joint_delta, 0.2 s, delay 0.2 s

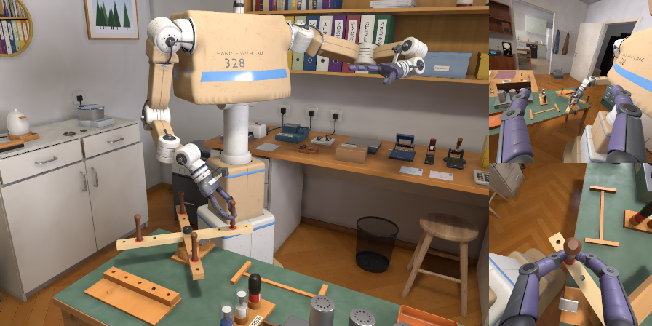R joints -21 3 8 100 -43 -38 87, 308 -194 133, 51 40 -76, 61 -79 0, 8, tips 0 -12 145, 0 12 146. L joints 53 64 -38 76 -84 65 122, 374 294 556, 2 -100 -7, -97 -3 22, 126, tips 0 75 146, 0 -74 147. Torso joints 716. Base. Camera 1204 -711 666, -80 50 -33, 53 85 1

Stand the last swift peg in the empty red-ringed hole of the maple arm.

R500498497493510502489492t500516493i500477488
